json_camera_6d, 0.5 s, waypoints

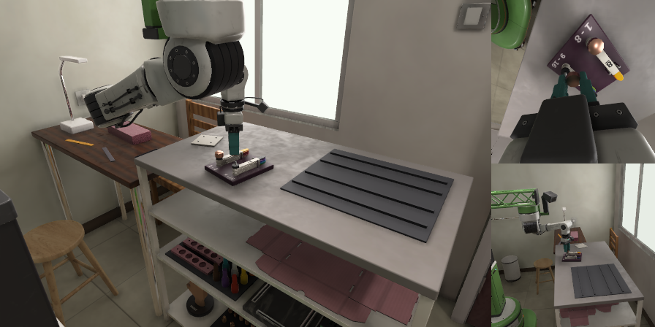R -36 -46 957, 1 90 45, -10 -44 89, 26. Base. Camera 1321, -1 -90 -44
{"arm": {"position": [-0.036, -0.046, 0.957], "rotation": [-0.995, 0.053, -0.085, -0.100, -0.443, 0.891], "gripper": 0.026}, "base": [0.000, 0.000, 0.000]}

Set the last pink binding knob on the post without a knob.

{"arm": {"position": [-0.030, -0.027, 0.946], "rotation": [-0.992, 0.063, -0.109, -0.126, -0.433, 0.893], "gripper": 0.021}, "base": [0.000, 0.000, 0.000]}
